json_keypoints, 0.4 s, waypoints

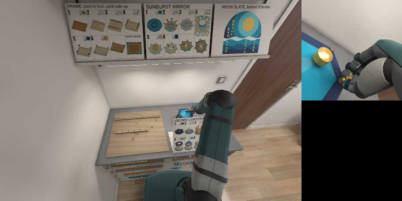R 665 -228 966, 11 -13 -99, 95 -27 15, 0, tips 14 40 123, 25 57 125, 5 55 125. Base. Camera 23 174 1705, 74 1 -68, 1 -100 0
{"arm": {"points": [650.9, -213.4, 1084.6, 655.0, -225.7, 964.9, 674.3, -231.2, 967.8], "thumb": [13.7, 40.5, 122.9], "index": [24.5, 56.9, 125.2], "middle": [5.3, 54.6, 124.8]}, "base": [0.0, 0.0, 0.000]}

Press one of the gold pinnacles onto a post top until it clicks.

{"arm": {"points": [651.0, -214.0, 1084.7, 647.7, -223.7, 963.8, 681.7, -233.4, 969.0], "thumb": [13.9, 30.0, 124.1], "index": [23.5, 64.9, 125.5], "middle": [5.2, 64.0, 124.9]}}
